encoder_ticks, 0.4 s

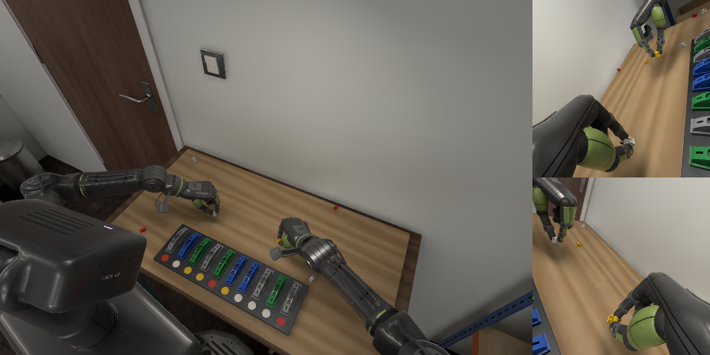R joints 88 47 -107 111 68 -22 36, 464 -41 96, -2 35 -94, 70 68 24, 0, tips 15 36 124, 16 56 126, 6 45 65, -10 41 58, -22 41 52. L joints 34 73 -46 125 73 -39 4, 420 202 95, 13 -21 -97, -72 66 -23, 0, tips 15 -36 125, 16 -56 126, 6 -44 64, -10 -42 58, -22 -41 52. Torso joints 391. Base. Camera 78 -280 883, 53 40 -74, 59 -80 -1
3054,2580,830,3314,2823,1803,2453,0,15,36,124,16,56,126,6,45,65,-10,41,58,-22,41,52,2439,2878,1521,3467,2875,1607,2096,0,15,-36,125,16,-56,126,6,-44,64,-10,-42,58,-22,-41,52,391,0,0,2048

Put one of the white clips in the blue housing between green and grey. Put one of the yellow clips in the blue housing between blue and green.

3072,2564,799,3331,3196,1840,1985,0,16,43,122,17,49,123,6,45,65,-10,42,58,-21,41,53,2390,2972,1520,3495,3141,1681,1776,0,16,-46,122,17,-47,123,6,-44,64,-10,-42,58,-21,-41,52,390,0,0,2048
